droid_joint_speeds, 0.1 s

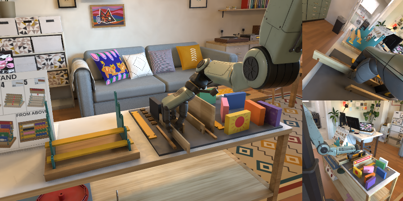R joints 66 11 72 43 -85 -94, 389 -331 41, 9 5 -100, 91 40 10, 0, tips 19 44 149, 22 67 151, 8 55 76, -14 51 68. Torso joints 794. Base. Camera 277 491 469, 21 -91 -35, -98 -22 -4

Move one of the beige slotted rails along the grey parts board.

[0.00, 0.00, 0.00, 0.00, 0.00, 0.00, 0.96, 0.000, -0.033, 0.000, -0.001, 0.043, -0.010, 0.002, -0.012, 0.025, 0.000, -0.006, 0.028, 0.000, 0.000, 0.000, 0.00]
